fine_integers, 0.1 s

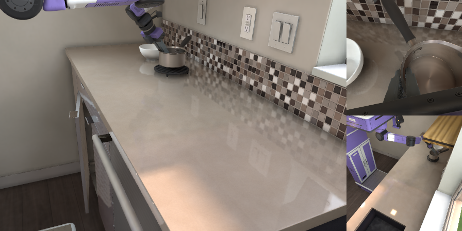R 905 379 83, 59 15 -79, 37 -92 11, 9. Camera 342 -1012 452, 37 82 -43, 92 -39 4
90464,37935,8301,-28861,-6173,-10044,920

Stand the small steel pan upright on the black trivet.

90432,37582,8420,-28880,-6203,-10123,0
